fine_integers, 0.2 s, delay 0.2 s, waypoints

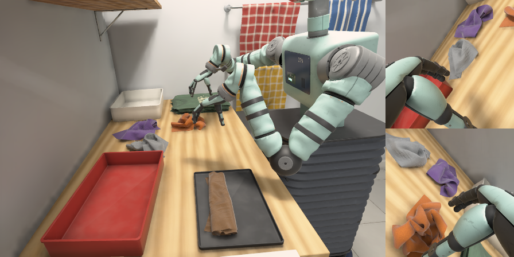R 446 -227 952, 0 1 -100, 100 -1 0, 78, tips 13 -6 105, 18 85 106, 3 84 105. L 450 64 934, 8 -3 -100, -95 30 -9, 81, tips 13 11 103, 18 -89 104, 4 -90 105. Base. Camera 541 799 1258, -4 -90 -43, -100 7 -5
44560,-22651,95174,-22232,-22105,-23,7802,1262,-609,10458,1766,8461,10555,340,8445,10518,44954,6445,93381,-18281,24929,-1085,8060,1283,1070,10319,1772,-8913,10395,366,-8954,10544,0,0,0

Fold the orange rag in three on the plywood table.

44358,-22525,95306,-22257,-22152,-14,7802,1269,-630,10434,1763,8476,10479,347,8419,10530,44768,6658,93381,-18344,24779,-1200,8060,1258,1108,10338,1798,-8981,10386,355,-9013,10456,2054,-3976,8
